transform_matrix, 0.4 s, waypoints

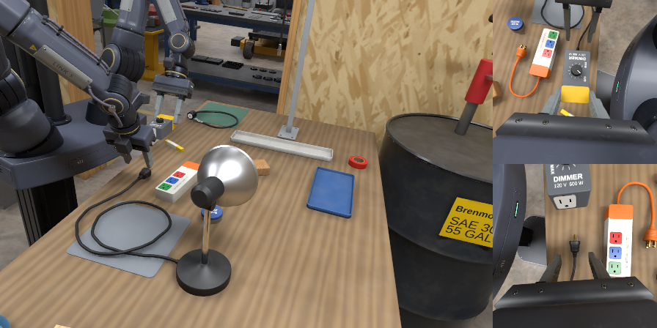R 348 -26 72, -11 36 -93, 96 29 0, 52. L 299 140 129, 15 -48 -86, -96 -29 0, 49. Base. Camera 968 -618 551, -40 78 -49, 86 50 10
right matrix: -0.270 0.956 -0.110 0.348 0.886 0.292 0.360 -0.026 0.376 0.000 -0.927 0.072; gripper: 0.052
left matrix: 0.251 -0.957 0.146 0.299 -0.828 -0.290 -0.480 0.140 0.502 0.000 -0.865 0.129; gripper: 0.049
base: 0.000 0.000 0.000

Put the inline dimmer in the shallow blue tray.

right matrix: -0.271 0.956 -0.113 0.354 0.886 0.294 0.360 -0.041 0.377 -0.002 -0.926 0.108
left matrix: 0.252 -0.956 0.148 0.299 -0.828 -0.292 -0.479 0.140 0.501 -0.002 -0.865 0.129; gripper: 0.040
